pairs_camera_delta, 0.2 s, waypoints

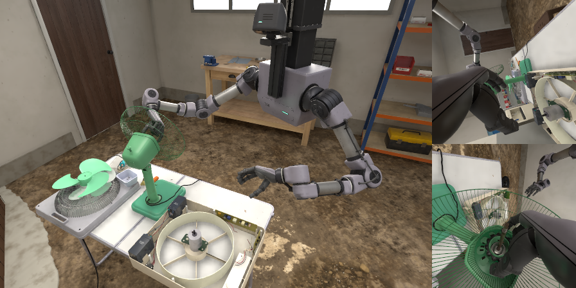R -332 -31 1247, -43 87 -22, 89 39 -22, 48, tips 15 3 124, 24 90 125, 5 43 74, -11 40 66, -27 37 59. L 129 186 1046, -80 60 -1, 41 53 -74, 75, tips 15 -2 124, 25 -92 125, 5 -92 125, -15 -92 121, -37 -91 108. Base. Camera 1021, -3 -85 -53

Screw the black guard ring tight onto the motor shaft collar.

R: position x=+2 y=+1 z=+1 rotation rx=+9.5 ry=-17.2 rz=+13.6 grip=+1 thumb thumb_x=+0 thumb_y=-1 thumb_z=+0 index index_x=-1 index_y=+1 index_z=+0 middle middle_x=+0 middle_y=+0 middle_z=+0 ring ring_x=+0 ring_y=+0 ring_z=+0 little little_x=+0 little_y=+0 little_z=-1 | L: position x=+0 y=+0 z=+0 rotation rx=-0.1 ry=+0.1 rz=+0.2 grip=+1 thumb thumb_x=+0 thumb_y=+1 thumb_z=+0 index index_x=+0 index_y=+0 index_z=+0 middle middle_x=+0 middle_y=+0 middle_z=+0 ring ring_x=+0 ring_y=+0 ring_z=+0 little little_x=+0 little_y=+0 little_z=+0 | base forward=+0 left=+0 turn_left=+0.0
